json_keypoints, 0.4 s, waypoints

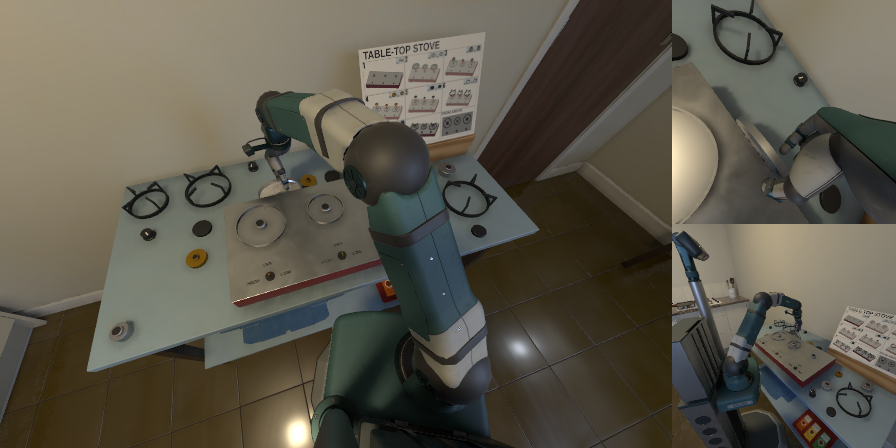R 482 412 116, -33 -25 -91, 71 58 -41, 23, tips 15 20 124, 15 73 125, 6 43 72. Base. Camera 9 183 658, 54 8 -84, 14 -99 0
{"arm": {"points": [521.1, 441.9, 225.9, 466.4, 399.9, 125.3, 496.8, 424.7, 107.6], "thumb": [15.4, 20.4, 124.3], "index": [15.5, 73.5, 124.8], "middle": [6.2, 43.4, 72.3]}, "base": [0.0, 0.0, 0.000]}

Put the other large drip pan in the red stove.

{"arm": {"points": [519.7, 440.3, 228.8, 466.4, 399.2, 127.1, 497.4, 424.4, 109.9], "thumb": [15.4, 20.0, 124.3], "index": [15.5, 74.2, 124.9], "middle": [6.2, 43.5, 74.5]}, "base": [0.1, 0.0, 0.000]}
